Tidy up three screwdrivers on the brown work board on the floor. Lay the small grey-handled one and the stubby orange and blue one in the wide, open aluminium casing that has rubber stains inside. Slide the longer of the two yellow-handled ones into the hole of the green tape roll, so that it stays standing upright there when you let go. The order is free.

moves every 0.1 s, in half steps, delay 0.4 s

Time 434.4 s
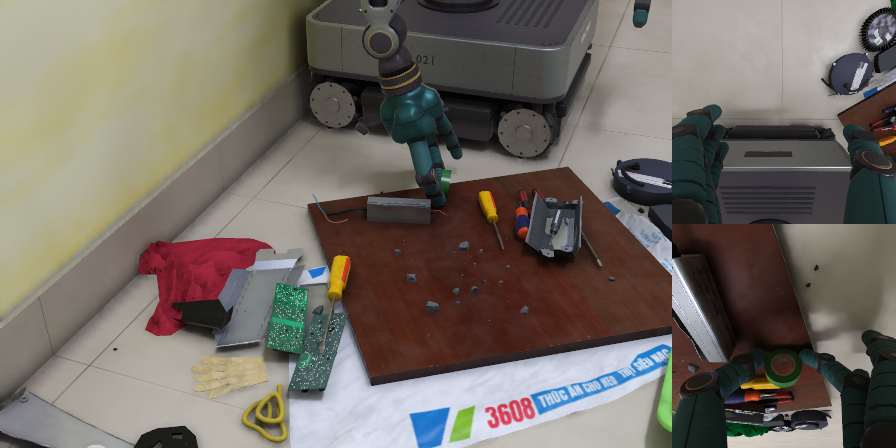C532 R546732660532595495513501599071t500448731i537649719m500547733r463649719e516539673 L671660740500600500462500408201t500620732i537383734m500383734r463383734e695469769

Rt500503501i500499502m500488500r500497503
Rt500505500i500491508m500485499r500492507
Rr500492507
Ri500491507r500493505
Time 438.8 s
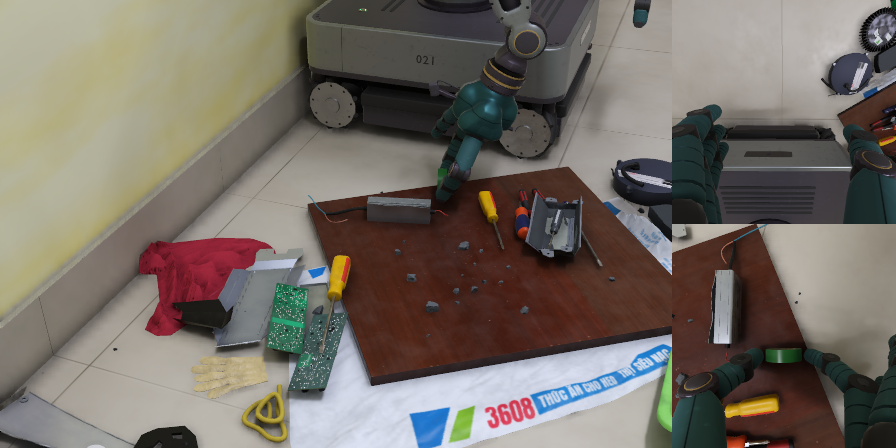C532 R551729660460591505513501599070t500450732i537665706m500547735r463665706e544547671 L671660740500600500462500408201t500620732i537383734m500383734r463383734e695468769

Rt500504500m500495500
Rt500504500m500495500
Rt500501500i500499501m500498499r500499501
Rt500503499i500492507m500494498r500492507
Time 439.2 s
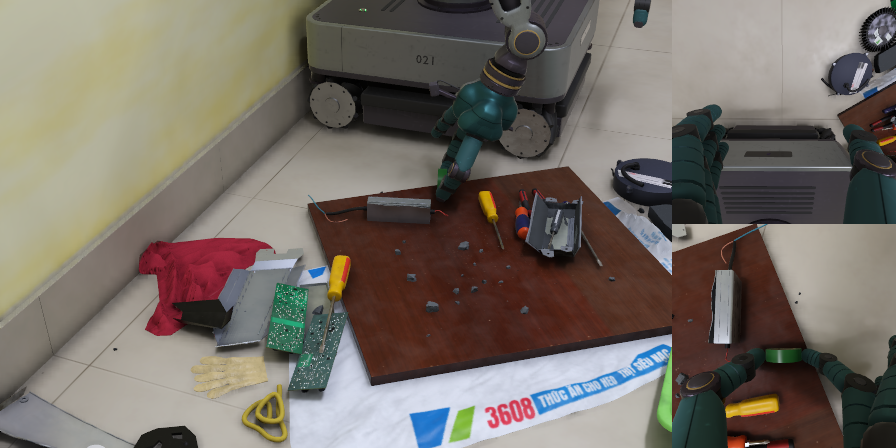C532 R551729660460591505513501599060t500454732i537665706m500542735r463664706e544547671 L671660740500600500462500408201t500620732i537383734m500383734r463383734e695468769

Ri500490508r500490508
Rt500504499i500490508m500493498r500490508
Ri500490508m500494499r500490508
Ri500490507r500490507
Ri500489507r500489507
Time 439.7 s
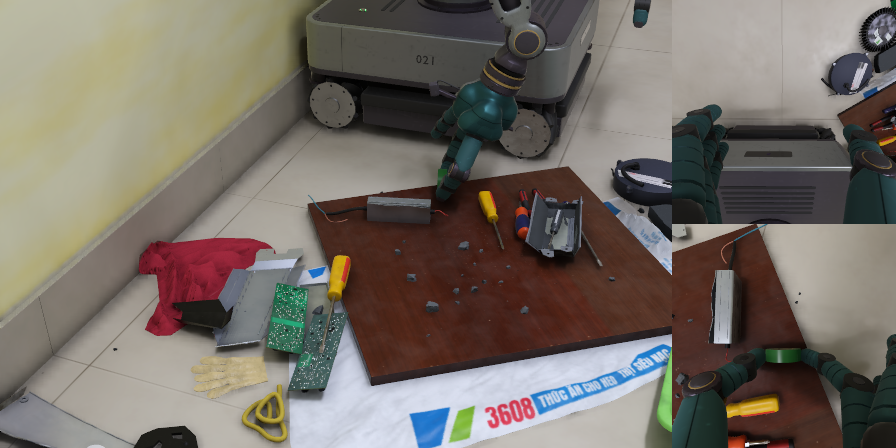C532 R551729660460591505513501599056t500455732i537657712m500540734r463657713e544547671 L671660740500600500462500408201t500620732i537383734m500383734r463383734e695468769

Ri500489507r500490507
Ri500490506r500490506
hold
Ri500495503
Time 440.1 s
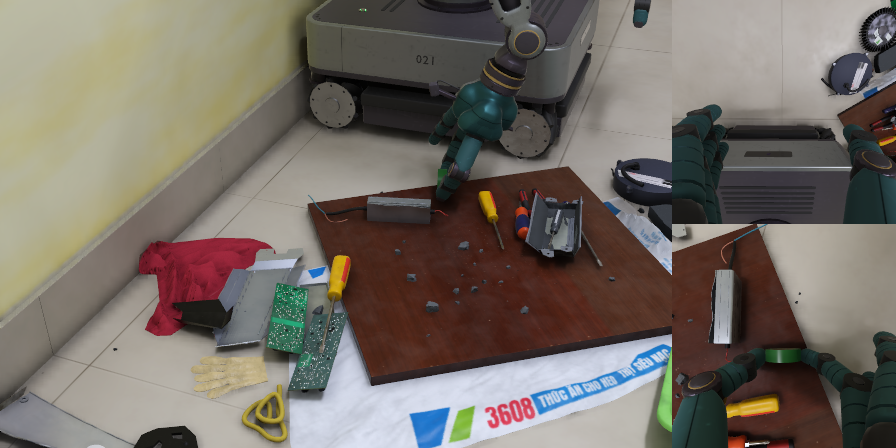C532 R551729660460591505513501599056t500455731i537645721m500540734r463644721e544547671 L671660740500600500462500408201t500620732i537383734m500383734r463383734e695468769

R499492498499500496500
R499488496499500492500
R495488497498500480500
R492490501496500468500
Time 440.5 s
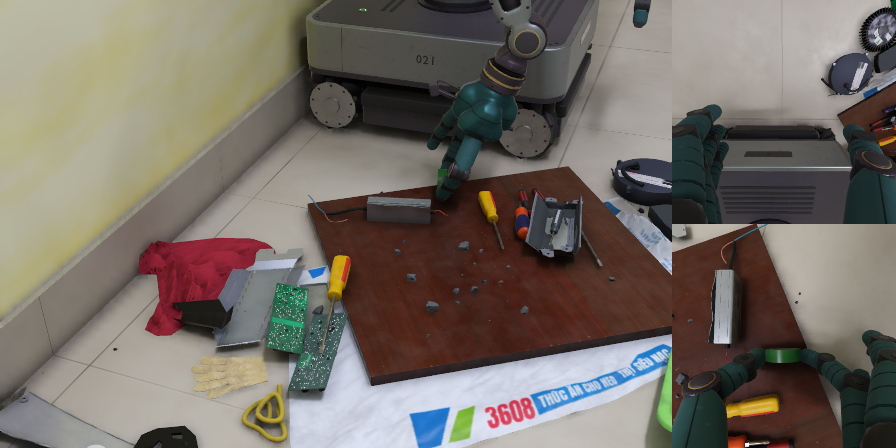C532 R551729660460591505513501599056t500455731i537637726m500540734r463636726e544547671 L671660740500600500462500408201t500620732i537383734m500383734r463383734e695468769

R489492497496500461500
R491494499496500461500
R491494499496500461500
R490496501495500459500
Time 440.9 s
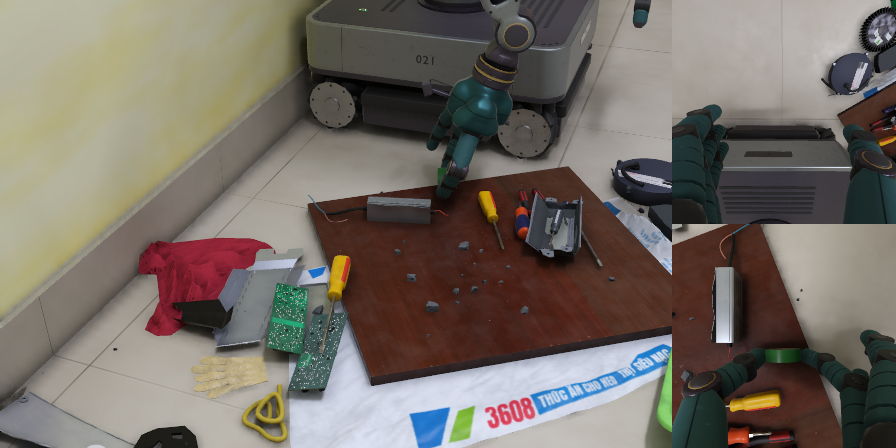C532 R550727659476597502513501599056t500455731i537636727m500540734r463636726e531541669 L671660740500600500462500408201t500620732i537383734m500383734r463383734e695468769

R489498499495500459500
R489498499495500459500
R489500499496500461500
R489502497494500462500
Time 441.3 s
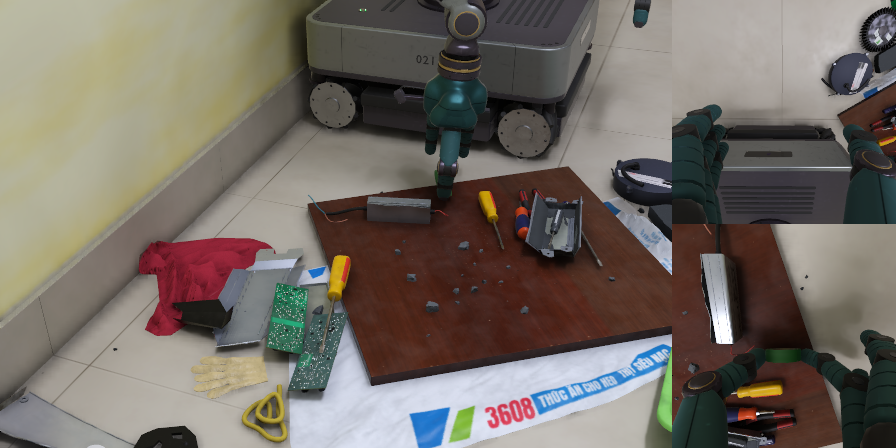C532 R550727659503600499513501599056t500455731i537635727m500540734r463636726e511536673 L671660740500600500462500408201t500620732i537383734m500383734r463383734e695468769

R490502495493500465500
R491502497494500470500
R494504500498498482500
R496506499
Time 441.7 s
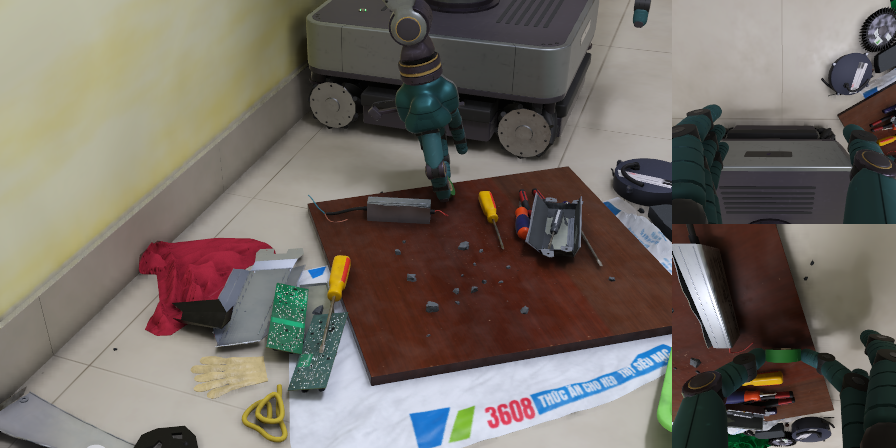C532 R549728658531595495513501599056t500455731i537635727m500540734r463636726e507535674 L671660740500600500462500408201t500620732i537383734m500383734r463383734e695469769

R494508500499500504500
R492508501498500507500
R492506501500500506500
R494506502500500506500
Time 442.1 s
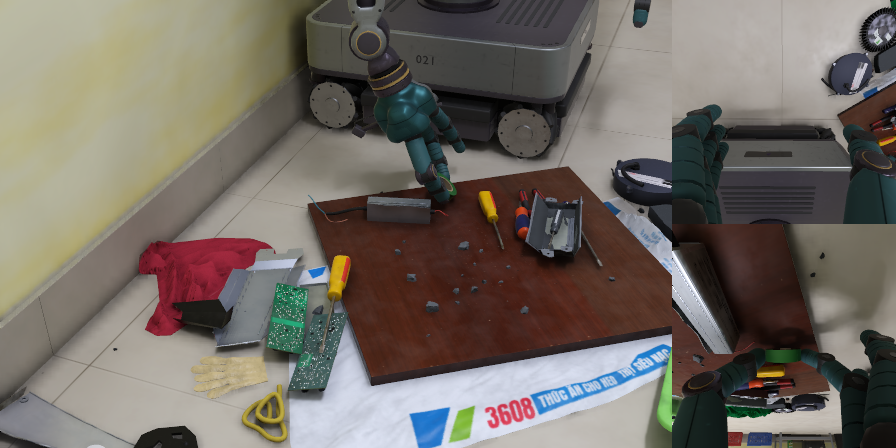C532 R548730658543590495513500599056t500455731i537635727m500540734r463636726e513540677 L671660740500600500462500408201t500620732i537383734m500383734r463383734e695469769

R496504501500500506500
R499502503500500506500
hold
hold
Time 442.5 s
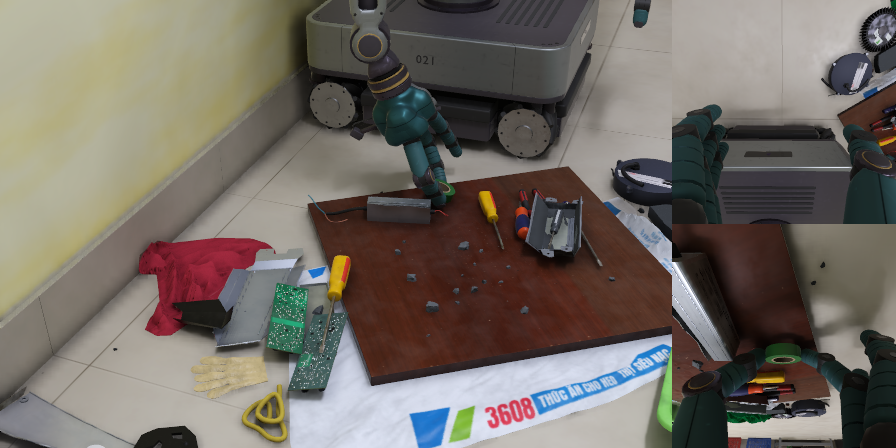C532 R546732658539592494513500599056t500455731i537635727m500540734r463636726e514541677 L671660740500600500462500408201t500620732i537383734m500383734r463383734e695469769

Rt500503499m500496499r500499501
Rt500501500m500499500r500499500
Rt500499500m500501500r500500499
Rt500498500r500501500
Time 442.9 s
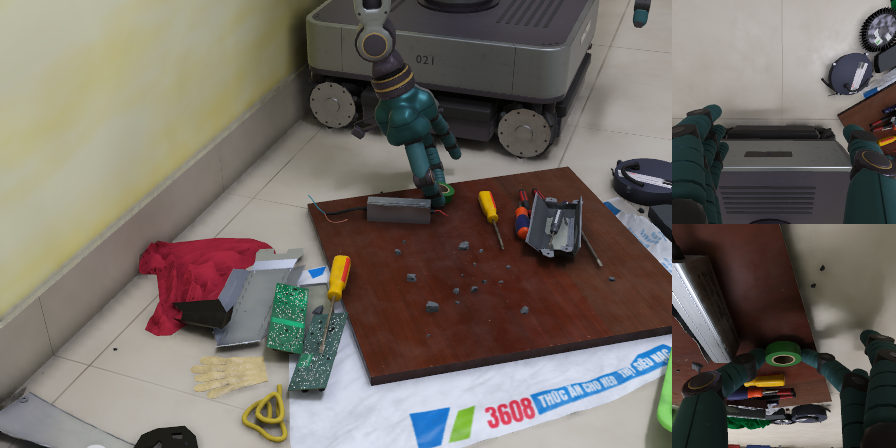C532 R546732658537593494513501599056t500455731i537635727m500540734r463635727e513541676 L671660740500600500462500408201t500620732i537383734m500383734r463383734e695469769

Rt500497500m500502500
Rt500497500m500503500
Rt500493500i500505497m500508500r500504497
Rt500492501i500516490m500510501r500515490
Rt500491501i500520487m500510501r500519487
Rt500492501i500519487m500508501r500519486
R500498500i500514489m500507501r500513489
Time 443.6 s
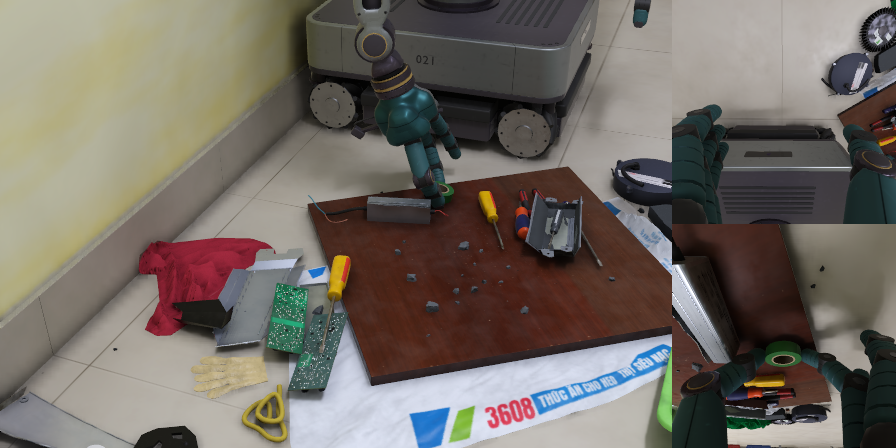C532 R546732658537593494513501599061t500453731i537636726m500542734r463637726e513541676 L671660740500600500462500408201t500620732i537383734m500383734r463383734e695469769

R500486500t500495501i500509493r500509493
R500472500t500499500i500506495m500501500r500506495
R499460496499496503500t500506499i500499500m500491498r500499501
R498456494500490506500t500512498i500494505m500482497r500493506
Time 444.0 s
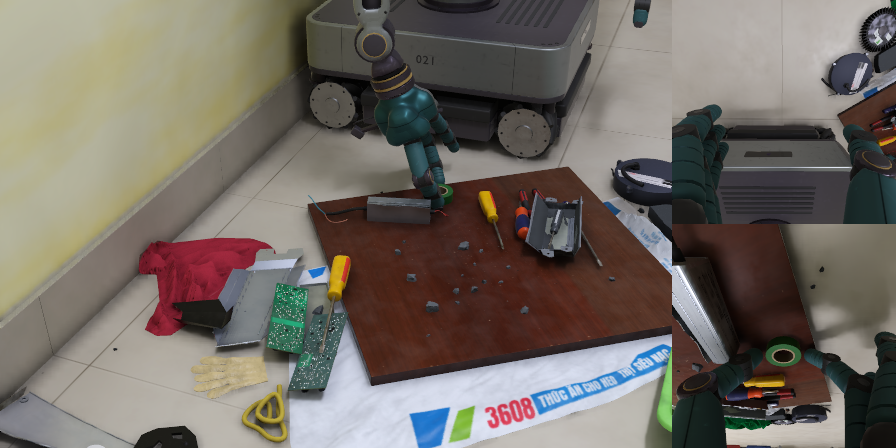C532 R546732658537593495513501599074t500447732i537657713m500549734r463656713e513541676 L671660740500600500462500408201t500620732i537383734m500383734r463383734e695469769

R498458488500482513500t500504500i500501499m500498500r500503497
R495460485500474519500t500505500i500501500m500496500r500506495
R495458485499472521500t500497501i500504496m500508502r500506494
R497458484499472521500m500505501r500506494
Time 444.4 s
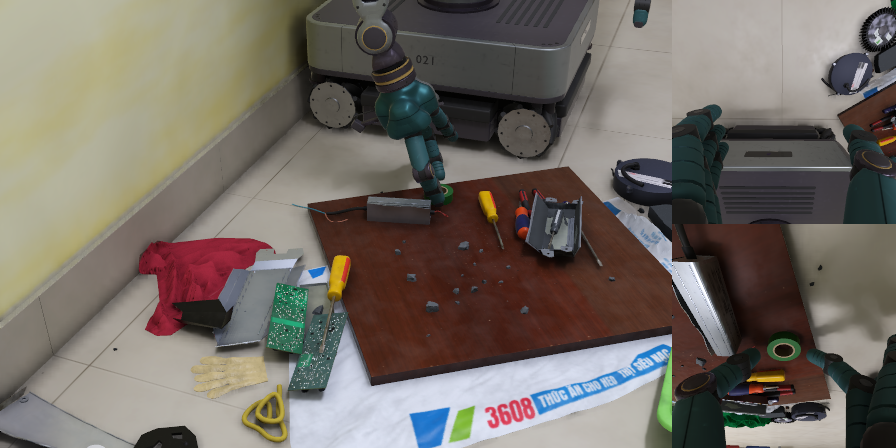C532 R545726658534594494511502599074t500446732i537661709m500548734r463659712e505533673 L671660740500600500462500408201t500620732i537383734m500383734r463383734e695468769

R498460486499470521500i500503497r500504496
R495460485499472521500i500504496
R495462485499474521500i500504496
R496466487499476521500i500506494
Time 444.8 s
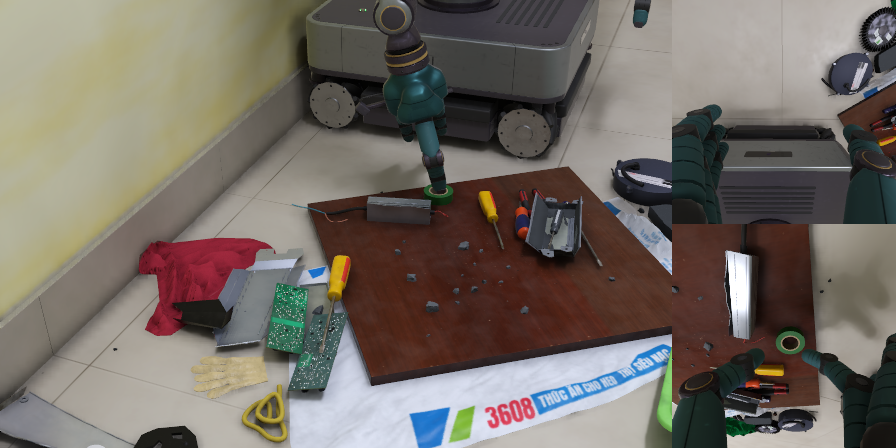C532 R544717653518598498488504599068t500450732i537659711m500547734r463660710e501524667 L671660740500600500462500408201t500620732i537383734m500383734r463383734e695468769

R496474489499482517500i500504496
R498482492501488510500i500504496
R497488497502494506500
R498494501501498502500i500504496
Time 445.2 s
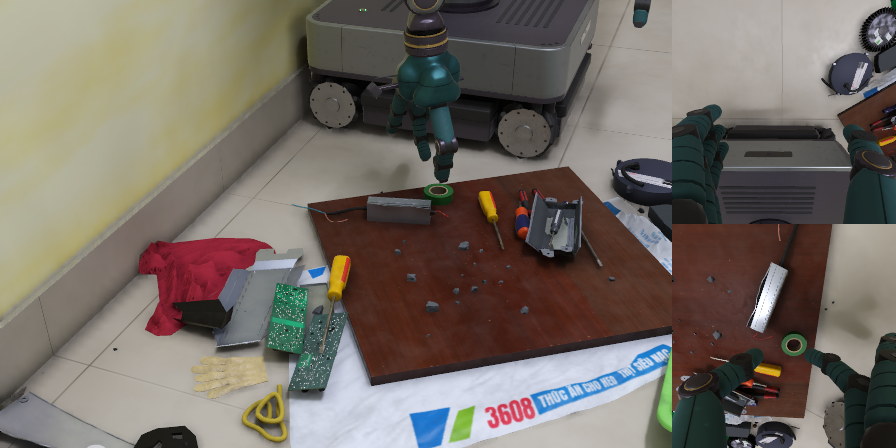C532 R542710650504600498469503595071t500449732i537657713m500548735r463664706e505517659 L671660740500600500462500408201t500620732i537383734m500383734r463383734e695469769

Ri500504497
Ri500505496
Rt500497500m500503500
Rt500491500i500506494m500509500
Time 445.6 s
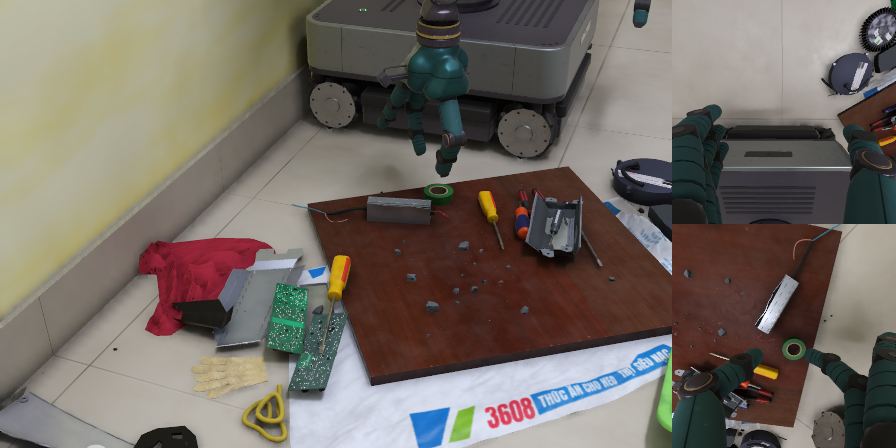C532 R541707649497600498462500592071t500449732i537654715m500548735r463664706e508514655 L671660740500600500462500408201t500620732i537383734m500383734r463383734e695469769

Rt500486500i500506494m500514500
Rt500482500i500506494m500517500
Rt500481500i500506494m500518500
Rt500480500m500519500
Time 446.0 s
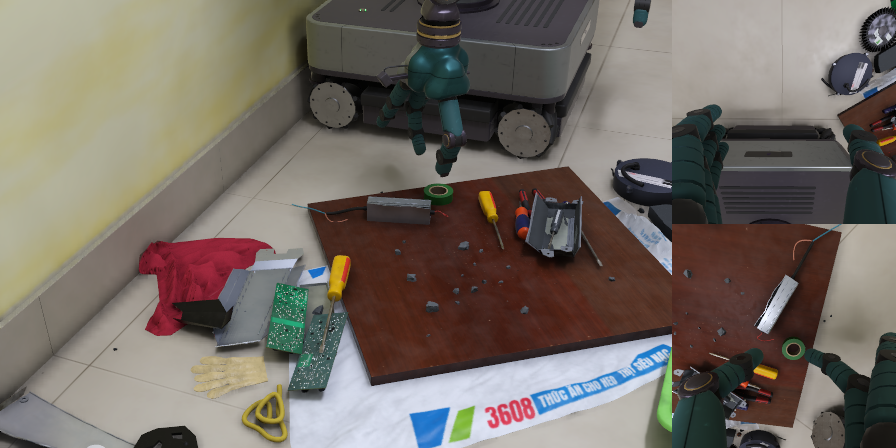C532 R541707649497600498462500592076t500447732i537659712m500551735r463664706e508514655 L671660740500600500462500408201t500620732i537383734m500383734r463383734e695469769

Rt500480500i500506494m500519500
Rt500480500i500507494m500519500
Rt500480500i500507494m500518500
Rt500481500m500518500
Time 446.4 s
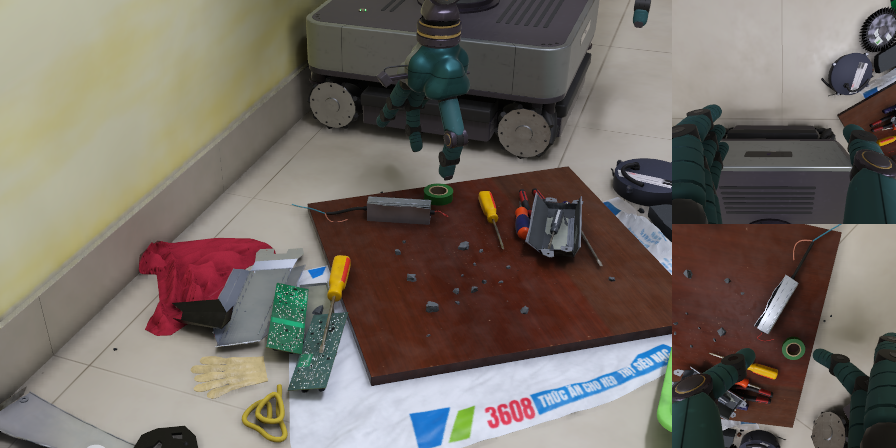C532 R541707649497600498462500592118t500426732i537657713m500572735r463664706e508514655 L671660740500600500462500408201t500620732i537383734m500383734r463383734e695469769

Rt500483500i500504496m500518499
Rt500481499m500518499
Rt500484500i500503497m500516499
R492496496499496503500i500505496
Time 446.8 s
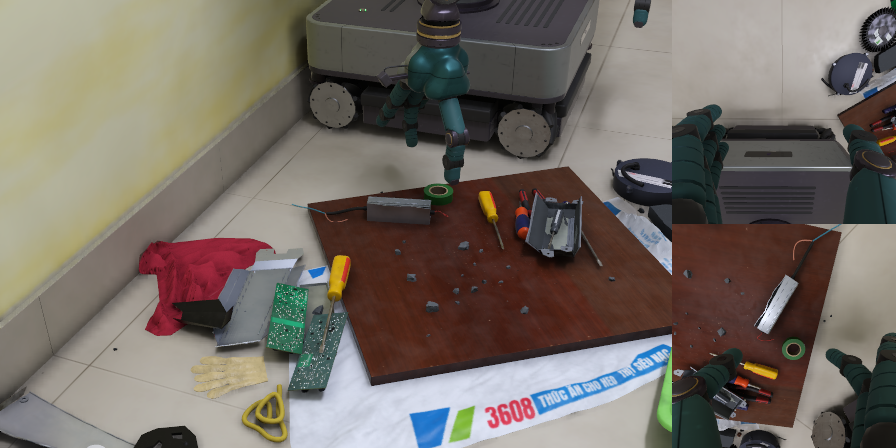C532 R541707649497600498462500592158t500406732i537661709m500592735r463664706e508514655 L671660740500600500462500408201t500620732i537383734m500383734r463383734e695469769

R477492488498490507500
R457488478499484511500t500498500i500503497
R438486470499478515500t500498500
R427486465498474520500e527486479
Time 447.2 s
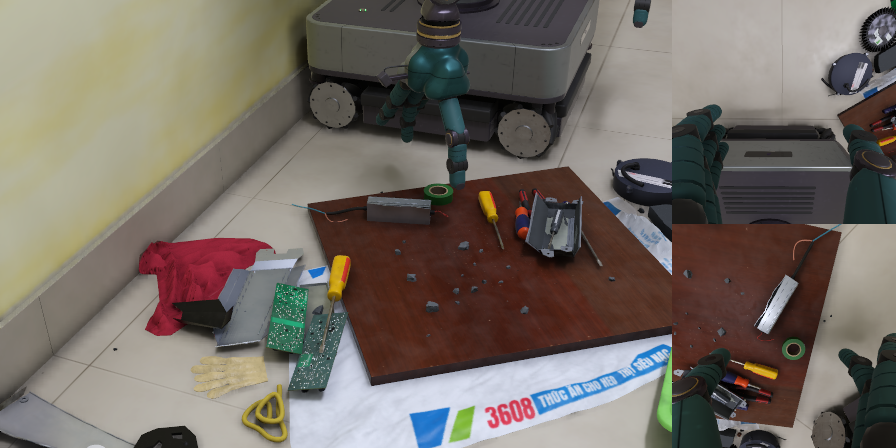C532 R541707649497600498461500592201t500385732i537661710m500615734r463664706e509514655 L671660740500600500462500408201t500620732i537383734m500383734r463383734e695469769

R425486464497472522500e527490481
R422484462497472522500
R422484460497472522500
R422484460497474522500
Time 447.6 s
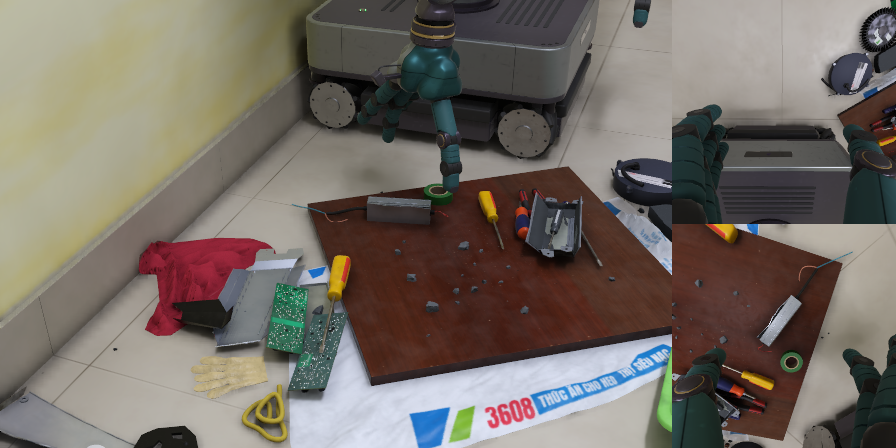C532 R530705643488599495449498586202t500381732i537665706m500617734r463664706e512511651 L671660740500600500462500408201t500620732i537383734m500383734r463383734e695468769

R422484462497472522500
R421484463497472524500
R421484463497472524500
R422486462497474522500
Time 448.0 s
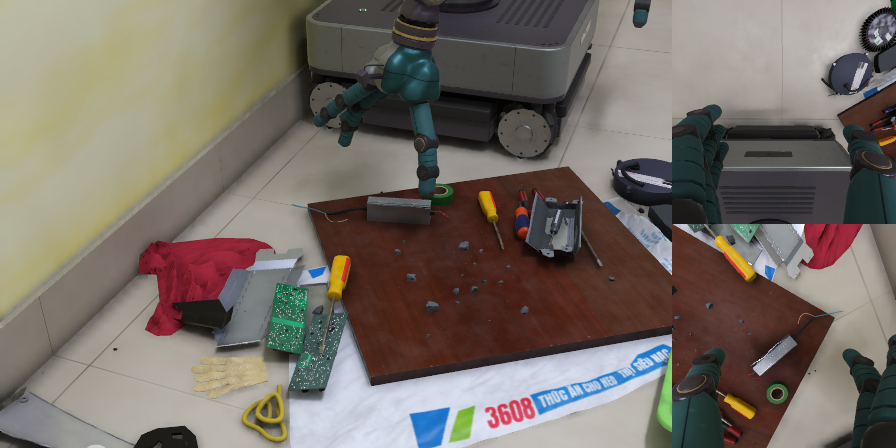C532 R513703634474596489432490572202t500381732i537664706m500617734r463664706e517509647 L671660740500600500462500408201t500620732i537383734m500383734r463383734e695469769

R420490461495474523500
R423502458496476520500
R431520451496482514500
R444534451497492509500
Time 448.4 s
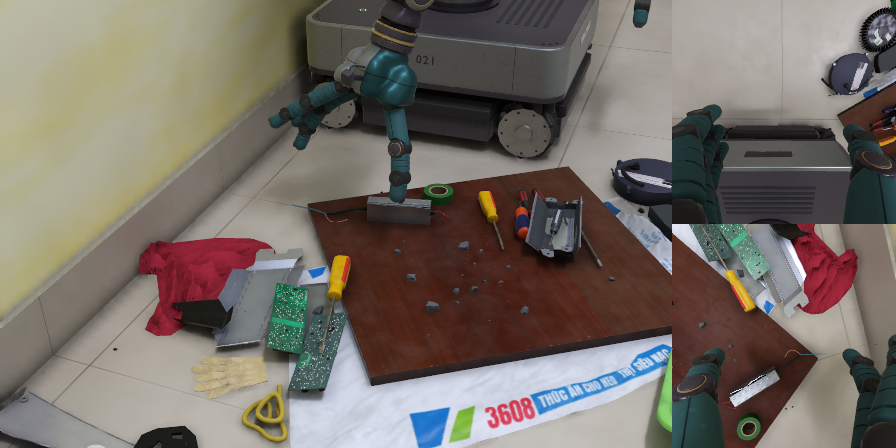C532 R493699624462590479419478554202t500381732i537664706m500617734r463664706e520510646 L671660740500600500462500408201t500620732i537383734m500383734r463383734e695469769

R458540457497498505500
R474536464
R481528473
R486518482
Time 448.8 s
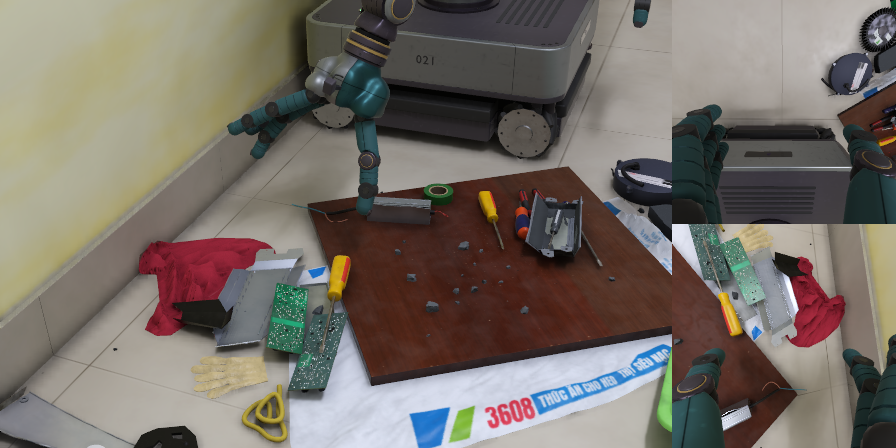C532 R477704613456585472415470542202t500381732i537664706m500617734r463664706e523519651 L671660740500600500462500408201t500620732i537383734m500383734r463383734e695469769

hold
R500500500
hold
hold
